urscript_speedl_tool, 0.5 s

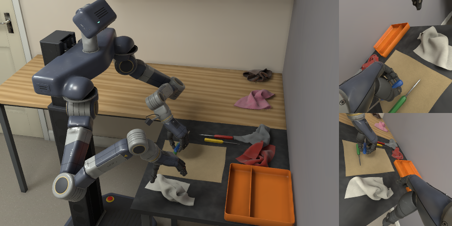R -25 976 1099, 0 100 0, 88 0 48, 96, tips 15 -12 123, 21 106 124, 4 106 125, -13 107 122, -28 104 102. L 20 1057 1370, 1 100 3, -86 -1 51, 12, tips 15 -32 124, 21 -60 126, 4 -59 125, -12 -56 122, -28 -56 110. Base. Camera 1129, -1 54 84, 100 1 0

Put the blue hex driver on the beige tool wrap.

speedl(in_tool([0.000, 0.000, 0.000, 0.00, 0.00, 0.00]), a=5) # right
rq_move(0) # right
set_thumb([0.000, 0.000, 0.000]) # right
set_index([0.000, 0.000, 0.000]) # right
set_middle([0.000, 0.000, 0.000]) # right
set_ring([0.000, 0.000, 0.000]) # right
set_little([0.000, 0.000, 0.000]) # right
speedl(in_tool([0.119, -0.046, 0.046, -0.01, 0.00, -0.53]), a=5) # left
rq_move(255) # left
set_thumb([0.000, 0.000, 0.000]) # left
set_index([0.000, 0.000, 0.000]) # left
set_middle([0.000, 0.000, 0.000]) # left
set_ring([0.000, 0.000, 0.000]) # left
set_little([0.000, 0.000, 0.000]) # left
set_base([0.000, 0.000, 0.000])
